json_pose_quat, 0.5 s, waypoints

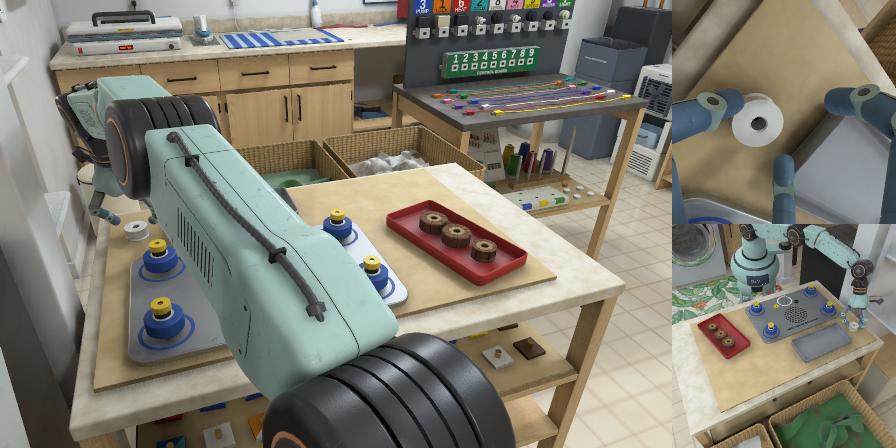R 638 408 58, 36 1 -93, 50 -85 18, 65, tips 0 -40 143, 35 21 143, -35 20 143. Base. Camera -225 36 524, 86 -3 -50, -3 -100 0
{"arm": {"position": [0.638, 0.408, 0.058], "rotation": [0.043, 0.946, 0.271, 0.175], "gripper": 0.065, "thumb": [0.000, -0.040, 0.143], "index": [0.035, 0.021, 0.143], "middle": [-0.035, 0.020, 0.143]}, "base": [0.000, 0.000, 0.000]}

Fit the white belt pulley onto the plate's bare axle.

{"arm": {"position": [0.640, 0.411, 0.033], "index": [0.035, 0.020, 0.143], "middle": [-0.035, 0.021, 0.143]}}
